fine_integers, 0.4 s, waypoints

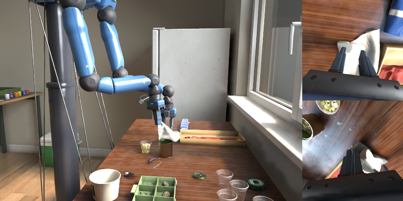R 431 -13 875, 14 0 -99, -76 64 -10, 2. L 462 159 796, -1 0 -100, 100 -7 -1, 34. Base. Camera 619 -1282 1215, -17 97 -17, 98 17 0
43096,-1311,87472,-12711,27361,-863,232,46211,15897,79613,-22909,-21390,77,3378,0,0,0

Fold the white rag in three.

43091,-1295,87461,-12722,27359,-853,37,46384,15802,77058,-22869,-21373,100,3378,3,-4,0
